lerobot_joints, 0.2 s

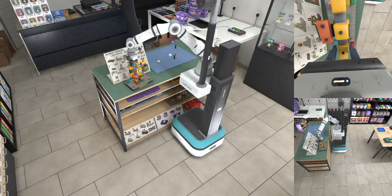R joints -61 41 72 0 67 143, 373 568 209, 1 0 -100, -99 -14 -1, 40. Torso joints 500. Base. Camera -994 1189 1120, 66 -36 -65, -51 -86 -4
{"j1.pos": -61.2, "j2.pos": 41.5, "j3.pos": 71.9, "j4.pos": -0.3, "j5.pos": 66.5, "j6.pos": 143.2, "grip.pos": 36, "t1.pos": 499.8, "forward.pos": 0.0, "left.pos": 0.0, "turn_left.pos": 0.0}

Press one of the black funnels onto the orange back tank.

{"j1.pos": -60.4, "j2.pos": 38.7, "j3.pos": 71.2, "j4.pos": -0.3, "j5.pos": 69.9, "j6.pos": 141.3, "grip.pos": 36, "t1.pos": 499.9, "forward.pos": 0.2, "left.pos": 0.0, "turn_left.pos": 0.0}
